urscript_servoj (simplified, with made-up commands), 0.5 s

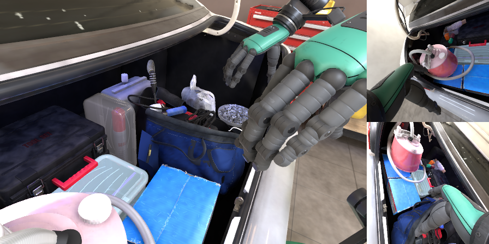R joints 31 134 -53 144 61 -17 56, 326 -375 951, 0 0 -100, 100 0 0, 96, tips 15 -12 123, 21 106 124, 4 106 125, -13 107 122, -28 104 102. L joints 87 13 -74 99 46 -99 77, 492 -71 1032, 0 0 -100, -100 0 0, 96, tips 15 12 123, 21 -106 124, 4 -106 125, -13 -107 122, -28 -104 102. Torso joints 262. Camera 677 70 1165, -31 -77 -55, -95 31 10
right: servoj([0.5473, 2.3450, -0.9216, 2.5105, 1.0684, -0.3036, 0.9758])
right: rq_move(0)
right: set_thumb([0.015, -0.012, 0.123])
right: set_index([0.021, 0.106, 0.124])
right: set_middle([0.004, 0.106, 0.125])
right: set_ring([-0.013, 0.107, 0.122])
right: set_little([-0.028, 0.104, 0.102])
left: servoj([1.5219, 0.2208, -1.2915, 1.7354, 0.8065, -1.7266, 1.3381])
left: rq_move(0)
left: set_thumb([0.015, 0.012, 0.123])
left: set_index([0.021, -0.106, 0.124])
left: set_middle([0.004, -0.106, 0.125])
left: set_ring([-0.013, -0.107, 0.122])
left: set_little([-0.028, -0.104, 0.102])
set_torso([0.262])

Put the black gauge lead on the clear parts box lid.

right: servoj([0.5907, 2.3180, -0.9529, 2.5057, 1.1008, -0.3270, 0.9207])
left: servoj([1.3491, 0.1341, -1.0815, 1.7847, 0.5747, -1.8988, 1.2011])
set_torso([0.211])
